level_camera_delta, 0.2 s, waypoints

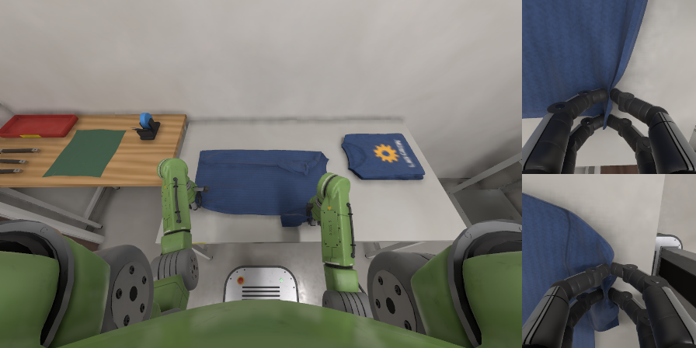R 214 733 242, 0 100 -4, 3 -4 -100, 0, tips 18 -4 145, 18 7 147, -18 3 147, -18 -13 145. L -290 759 316, 0 100 -6, 3 -6 -100, 0, tips 19 7 147, 18 -9 146, -18 -9 146, -18 2 145. Base. Head 0 58. Camera 786, 0 85 53, 100 0 0

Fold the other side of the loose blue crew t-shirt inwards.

R500478516497500500500t501530479i500457466m500458465r500543471 L500492506497500500500t500467477i500543468m500543468r500460468 B500500500 E500500
